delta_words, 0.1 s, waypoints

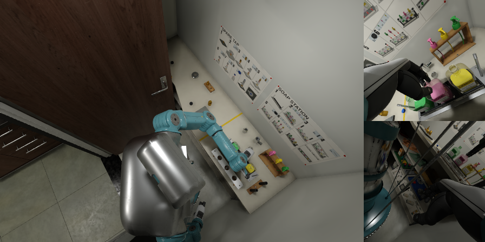R 84 1373 -111, 2 100 3, 49 -3 87, 44, tips 15 18 124, 24 76 125, 6 76 125. L 359 1185 202, 3 100 6, -75 6 -66, 11, tips 15 -33 124, 24 -59 125, 6 -59 126. Base. Camera 2169, -2 94 34, 100 2 0

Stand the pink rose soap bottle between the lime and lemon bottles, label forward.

R near 1 tipaway 0 open 1t500500500i500500500m500500500 L down 4 tipaway 0 close 11t501482494i498510497m500509496 B500500500
